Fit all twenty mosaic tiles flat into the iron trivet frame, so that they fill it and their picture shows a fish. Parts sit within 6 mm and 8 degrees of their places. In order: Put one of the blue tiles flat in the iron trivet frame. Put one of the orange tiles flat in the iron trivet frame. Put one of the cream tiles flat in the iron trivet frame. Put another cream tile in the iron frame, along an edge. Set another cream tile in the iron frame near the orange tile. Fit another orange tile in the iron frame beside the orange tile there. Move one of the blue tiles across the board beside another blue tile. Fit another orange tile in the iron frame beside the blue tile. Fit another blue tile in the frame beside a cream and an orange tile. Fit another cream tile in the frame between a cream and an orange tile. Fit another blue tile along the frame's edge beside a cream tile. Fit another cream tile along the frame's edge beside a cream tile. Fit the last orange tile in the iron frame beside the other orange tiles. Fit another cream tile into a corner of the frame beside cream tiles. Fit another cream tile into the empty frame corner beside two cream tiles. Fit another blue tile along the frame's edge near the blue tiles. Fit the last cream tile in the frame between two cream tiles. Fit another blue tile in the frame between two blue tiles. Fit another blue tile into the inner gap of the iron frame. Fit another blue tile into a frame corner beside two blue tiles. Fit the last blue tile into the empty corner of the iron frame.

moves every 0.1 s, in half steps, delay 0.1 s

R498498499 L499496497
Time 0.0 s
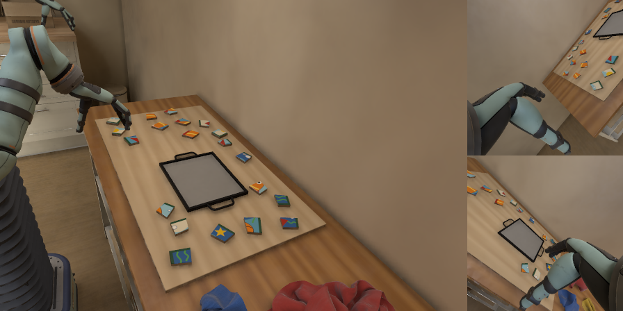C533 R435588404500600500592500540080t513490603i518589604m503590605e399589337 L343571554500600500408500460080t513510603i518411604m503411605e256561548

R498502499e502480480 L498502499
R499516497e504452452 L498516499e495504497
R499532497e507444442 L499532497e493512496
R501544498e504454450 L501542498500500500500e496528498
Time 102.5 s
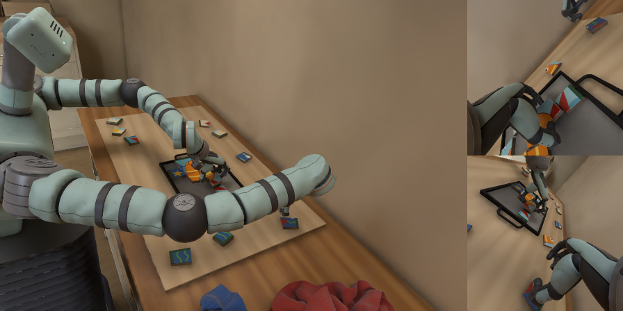C533 R544638403500600500476500597026t514512591i513566592m505536562e487601350 L500647437500600500415500447023t513485591i514437592m506462553e430598482

hold
hold
L497502501497498501500
L497508501
L497514501498498499500
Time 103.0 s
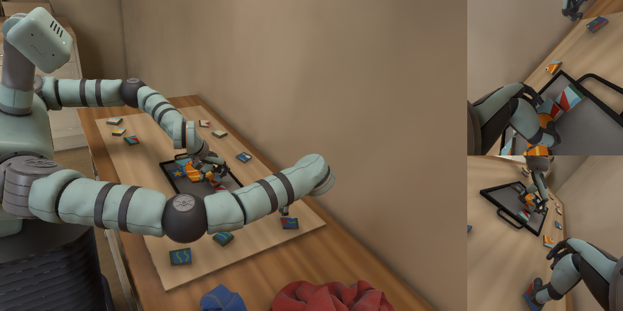C533 R544638403500600500476500597026t514512591i513566592m505536562e487601350 L500647438500600499415500447023t513485591i514437592m506462553e430598482

L497516501
L497510501
L497504501
hold
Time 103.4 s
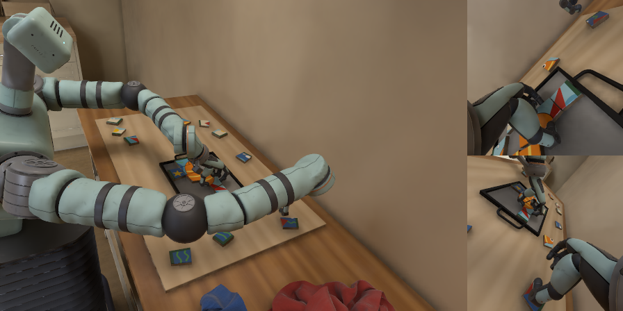C533 R544638403500600500476500597026t514512591i513566592m505536562e487601350 L500651438500600499416499446023t513485591i514437592m506462553e430601482

L495498502
hold
L497496501
hold
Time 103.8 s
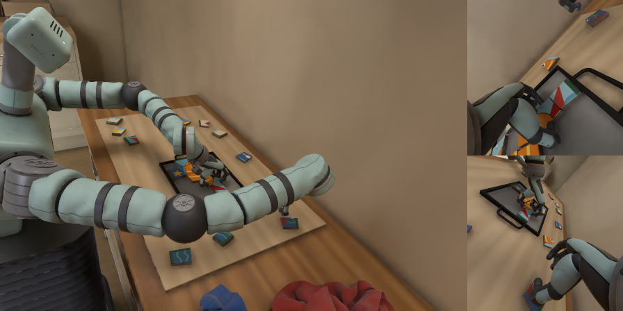C533 R544638403500600500476500597026t514512591i513566592m505536562e487601350 L500651438500600499416499446023t513485591i514437592m506462553e430601482

Lt501495498i501505499
Lt500498500i500502500
Lt500501500i500499500
Lt500502500i500499500
Lt499502500i500498500
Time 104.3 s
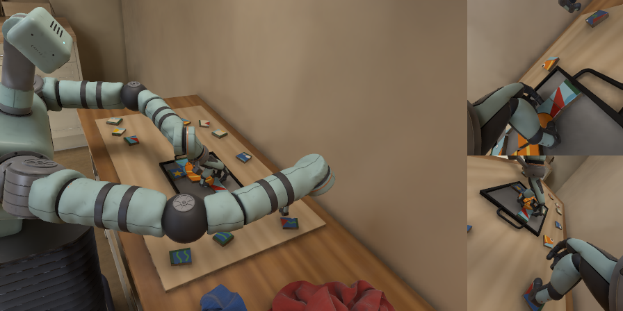C533 R544638403500600500476500597026t514512591i513566592m505536562e487601350 L500651438500600499416499446023t513485591i513437592m506462553e430601482

Lt499502500
hold
L497486501t500501500i500499500m500501502
L497468501t501500500m500501505
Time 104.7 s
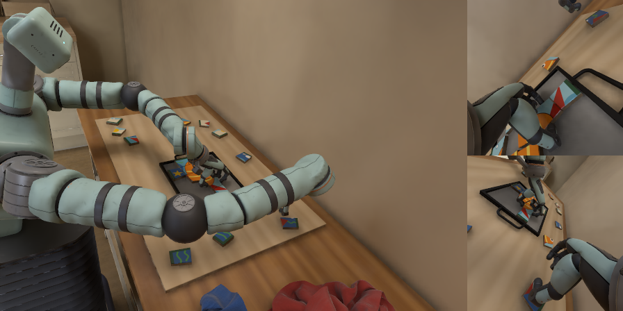C533 R544638403500600500476500597026t514512591i513566592m505536562e487601350 L500651438500600499416499446027t512488591i513435592m506462553e430601482

L496438500502500501500
L496420500m500500505
L496444500m500500505
hold
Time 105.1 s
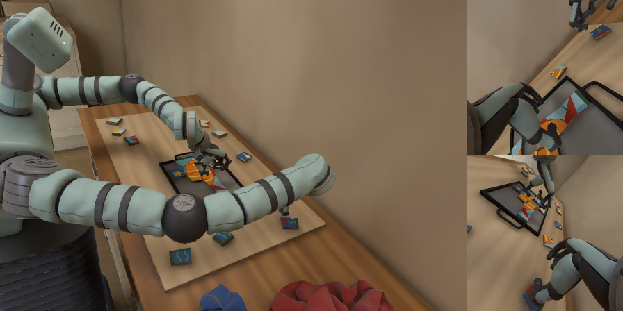C533 R544638403500600500476500597026t514512591i513566592m505536562e487601350 L500638438500600499416499446026t513488591i513434592m506463559e430595481

hold
Lm500500501
L497496501 B500501500
B500508500
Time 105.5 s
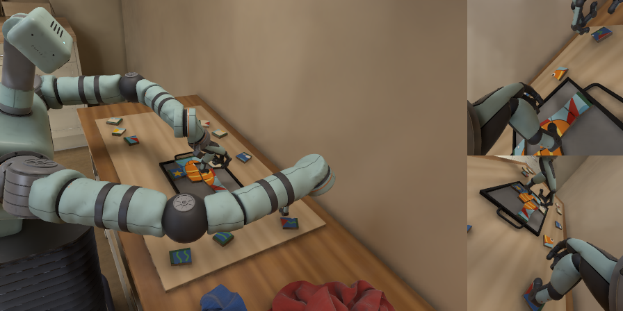C533 R544638403500600500476500597026t514512591i513566592m505536562e487601350 L500638438500600499416499446026t513488591i513434592m506463562e429593481

B500521500
L493496508501500498500 B500535500
B500547500
B499555501
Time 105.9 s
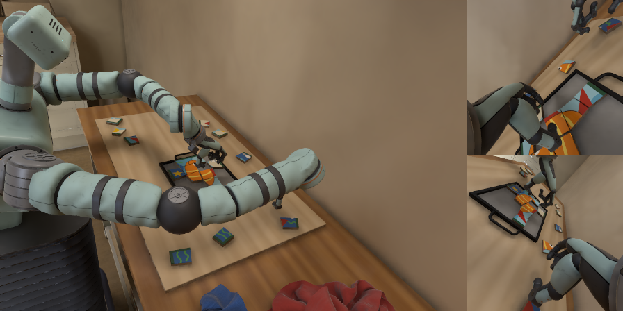C533 R539638412500600500476500597026t514512591i513566592m505536562e483601358 L495638447500600500416500446026t513488591i513434592m506463562e425593489

B499557501
L496496495 B500556500
B500550500
B500540500
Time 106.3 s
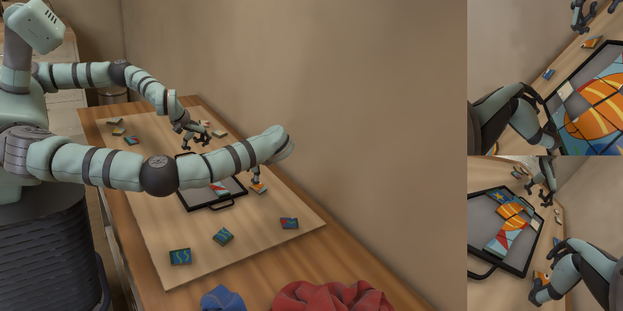C533 R526637435500600500476500597026t514512591i513566592m505536562e470601379 L482637470500600500416500446026t513488591i513434592m506463562e413593510

B500527501
R498498495 B500513500
hold
hold
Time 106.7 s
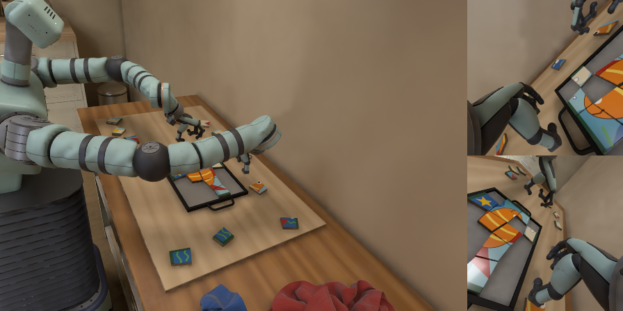C533 R521637444500600499475501597026t514512591i513566592m505536562e464601390 L477637479500600500416500446026t513488591i513434592m506463562e407593521

hold
hold
hold
R478496511500506500500t499498500i499502500 L490496518500504500500
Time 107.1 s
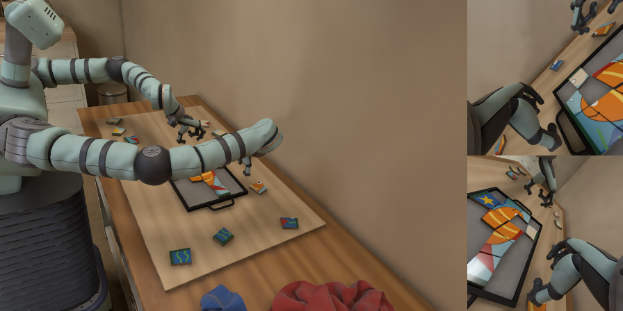C533 R521638443500600500475500597026t514512591i513566592m505536562e464601390 L477638478500600500416500446026t513488591i513434592m506463562e407593521

R461500517500514500500 L486496534500510500500
R433504532500524500500 L477496558500518500500
R406506547500532500500i500501500 L470496584500524500500
R392504555500536500500 L466496600500528500500
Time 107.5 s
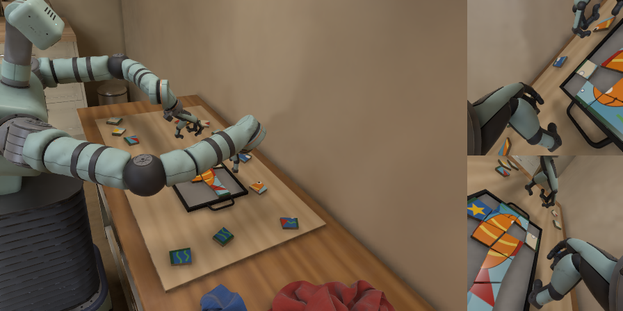C533 R511639448500600499489501599029t513511591i513568592m505536562e462602381 L474638488500600500411500455026t513488591i513434592m506463562e404594531

R389502558502538501500 L465496602500528500500
R389500558502538501500 L466498600500528500500
R390500556502538501500 L468498601499530502500
R390498556502538501500 L468496601499530502500
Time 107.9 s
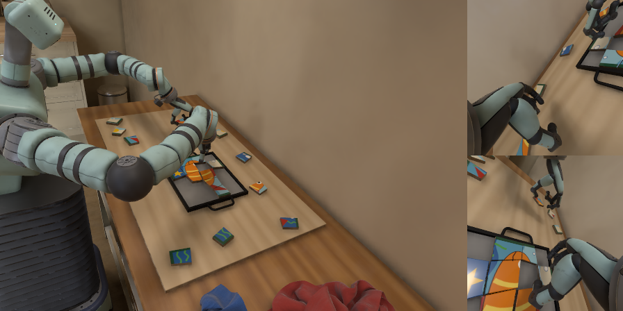C533 R487640461501600499518501598029t513511591i513568592m505536562e457597370 L467638510501600500403501475026t513488591i513434592m506463562e392598554

R389496558502538501500 L466496600500528500500
R391496559501538503500 L466498600500528500500
R391496557501538503500 L468498601500528500500
R391496557502538501500 L468496601500530500500
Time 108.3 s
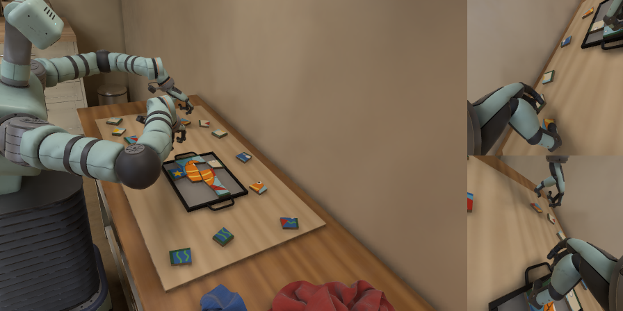C533 R463640474500600499545501589029t513511591i513568592m505536562e460594377 L460638532500600500400500497026t513488591i513434592m506463562e375603569

R391498557500540500500 L466496600500530500500
R391510557499540502500e515474645 L466498600502528501500
R392522555501538503500 L466498600502528501500
R396526553502538501500 L468496596500528500500
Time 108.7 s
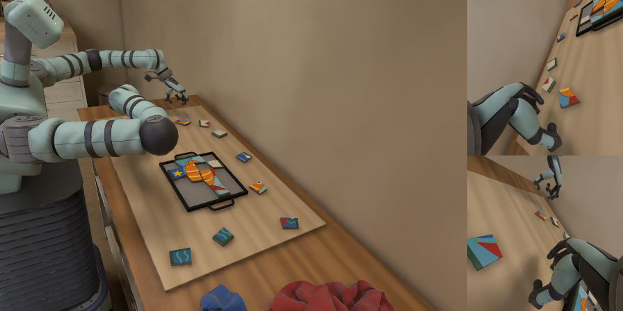C533 R439642486500600499569501572029t513511591i513568592m505536562e465590403 L453637555500600500402500519026t513488591i513434592m506463562e361605577

R403526548500536500500 L471498587500526500500
R428522536500526500500 L479496564502520501500
R455516521502516501500 L487496536502514501500
R478508506 L495496513
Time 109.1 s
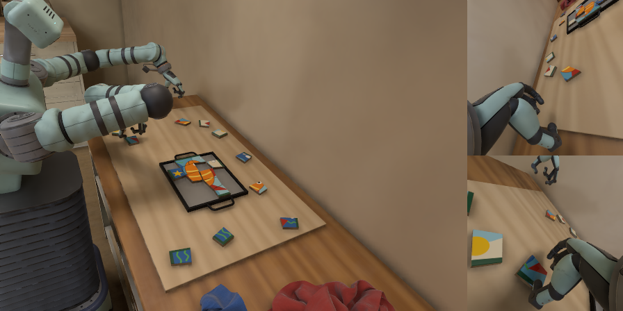C533 R421648496501600499584500555029t513511591i513568592m505536562e457583435 L448637572500600499407500536026t513488591i513434592m506463562e356607579

R494500499502502501500
hold
hold
hold
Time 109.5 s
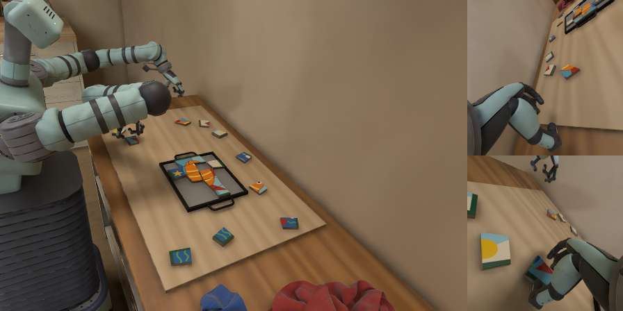C533 R420649497500600500585500553029t513511591i513568592m505536562e455583439 L448637573500600499407500538026t513488591i513434592m506463562e356607579

hold
R500498496
L501496494
hold
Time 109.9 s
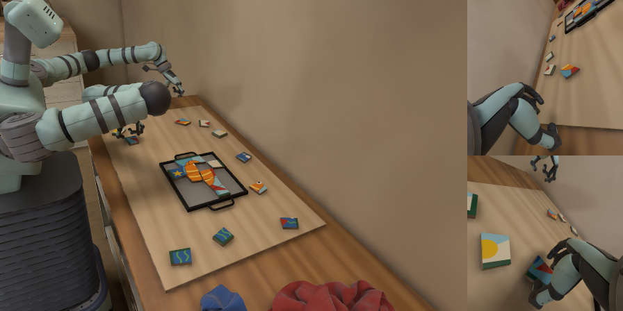C533 R420649497500600500585500553029t513511591i513568592m505536562e455583439 L448637573500600499407500538026t513488591i513434592m506463562e356607579

hold
R499496497
hold
R500500496
R502506492
R502508492
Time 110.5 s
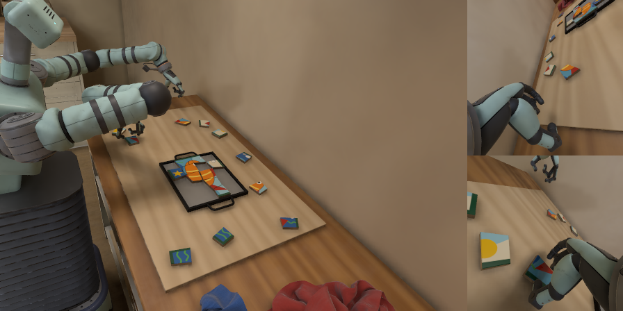C533 R420649496500600500585500553029t513511591i513568592m505536562e455583439 L448637573500600499407500538026t513488591i513434592m506463562e356607579

R501508494
R499504497t501506500i501495500
hold
R499498497i501495500
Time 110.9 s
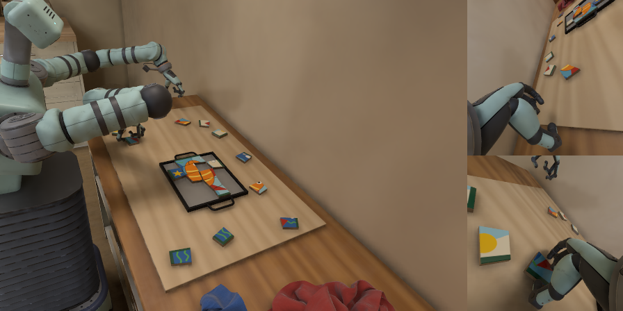C533 R421651496500600500585500553028t513511591i513567592m505536562e456585439 L448637573500600499407500538026t513488591i513434592m506463562e356607579

Ri500495500
Rt500499499i500498499
Rt499501499i500496499m500500499
Rt500505498i501494498m500500497
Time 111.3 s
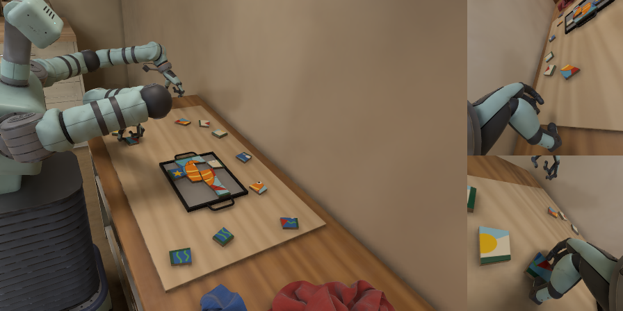C533 R421651496500600500585500553023t514514591i513564592m505536562e456585439 L448637573500600499407500538026t513488591i513434592m506463562e356607579

hold
Rt500507498i501493498m500500497
Rm500500497
R499496497
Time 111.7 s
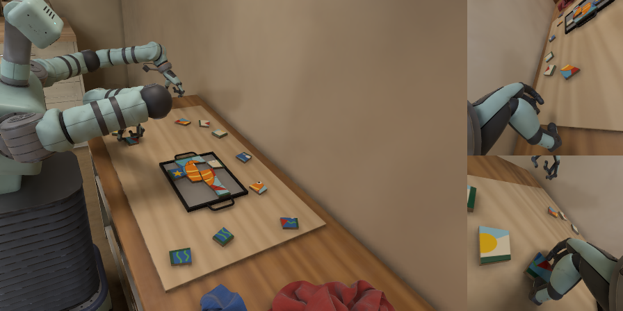C533 R421652496500600500585500553023t514514591i514563592m505537559e456585439 L448637573500600499407500538026t513488591i513434592m506463562e356607579

Rt500506499m500500497
R498494499
hold
R499494497m500500498
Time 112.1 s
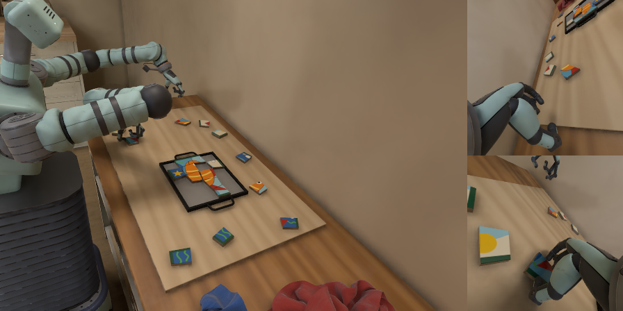C533 R421651496500600500585500553023t514514591i513563592m505537556e456585439 L448637573500600499407500538026t513488591i513434592m506463562e356607579

R499494497
R499490497
R499486497m500501499
R505482491500498500500
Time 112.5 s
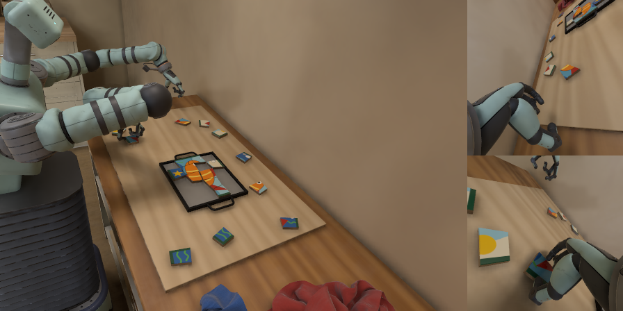C533 R421650496500600500585500553023t513514591i513563592m505537554e456584438 L448637573500600499407500538026t513488591i513434592m506463562e356607579

R516474479500492500500
R535470460500480500500
R558470440499468502500e548536367
R572470427499462502500
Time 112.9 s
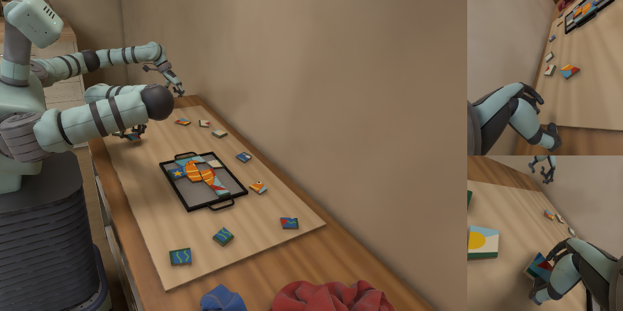C533 R425646491500600500580500559024t513514591i513563592m505538553e460583429 L448637573500600499407500538026t513488591i513434592m506463562e356607579

R577472421500458500500
R577478421500456500500
R577488421500456500500
R580494421499458497500
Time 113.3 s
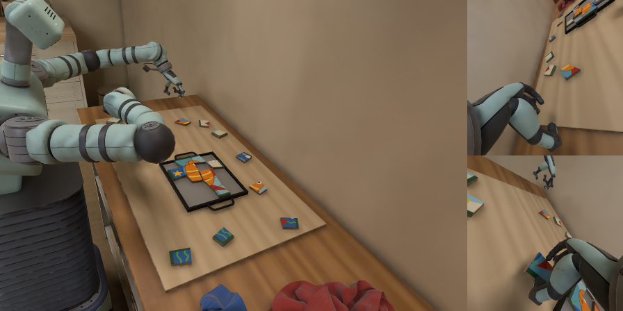C533 R442640475499600500558501581024t514514591i513563592m505538553e463591390 L448637573500600499407500538026t513488591i513434592m506463562e356607579

R580498421499456497500
R579498422500456500500 L498498499
R579496422500456500500
R579496422501456498500
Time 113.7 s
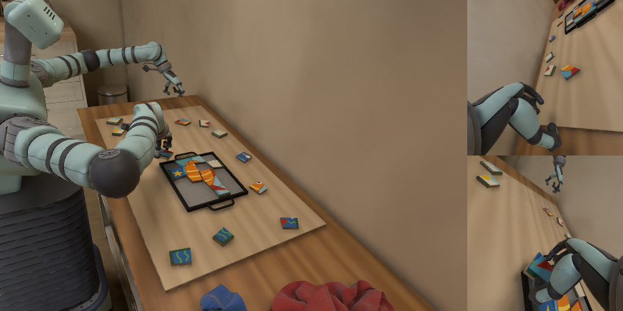C533 R459640458499600499529501596024t514514591i513563592m505538553e451590362 L448637573500600499407500538026t513488591i513434592m506463562e356607579

R578496424499456497500
R578496424499456497500
R576496423500456500500
R572504426500456500500
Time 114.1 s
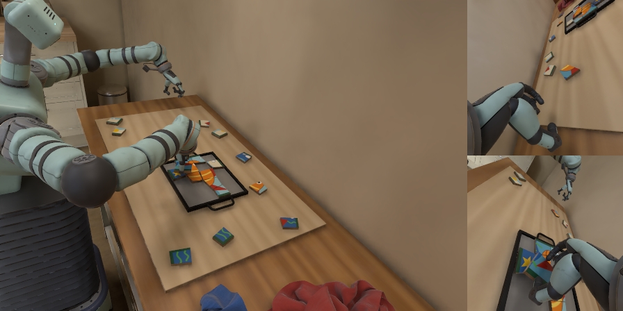C533 R478640440500600500497500600024t514514591i513563592m505538553e444588354 L448637573500600499407500538026t513488591i513434592m506463562e356607579

R571514429498458499500
R559520441498464499500
R538520459498474499500e523520524
R519514478496486498500
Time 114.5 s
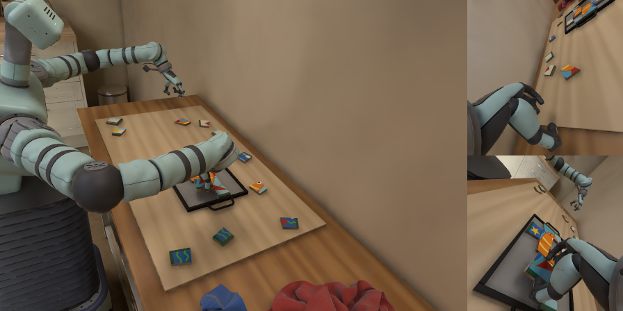C533 R493643425499600501468499595024t514514591i513563592m505538553e448593357 L448637573500600499407500538026t513488591i513434592m506463562e356607579

R504504493496494498500
hold
hold
hold
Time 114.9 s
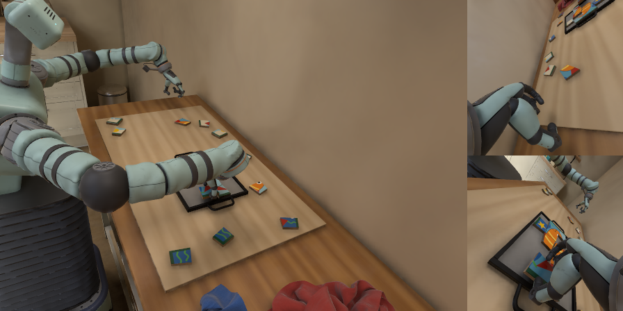C533 R496645422500600500461500592024t514514591i513563592m505538553e449594359 L448637573500600499407500538026t513488591i513434592m506463562e356607579

hold
hold
R496496503
hold
hold
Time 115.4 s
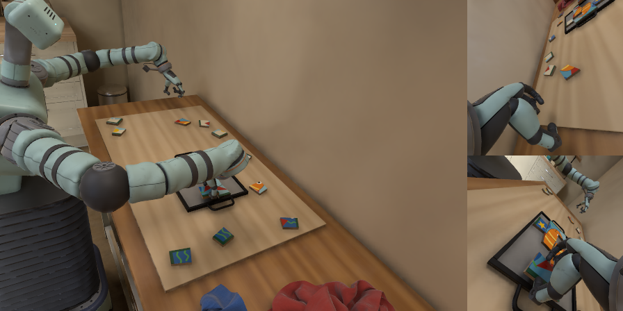C533 R496645422500600499461501592024t514514591i513563592m505538553e449594359 L448637573500600499407500538026t513488591i513434592m506463562e356607579

R497496501
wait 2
R497502501502498501500
R498508499502496501500
R496506498
